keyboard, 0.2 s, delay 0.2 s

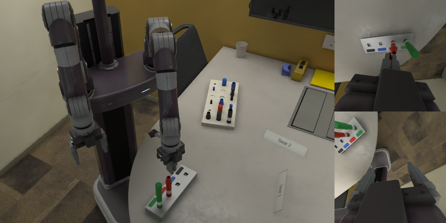R -283 867 775, 0 100 0, -84 0 -54, 94. L 1 985 805, 1 100 1, -79 1 -61, 7. Base. Camera 1184, -1 65 76, 100 1 0

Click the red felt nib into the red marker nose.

L> f1 s1 x7
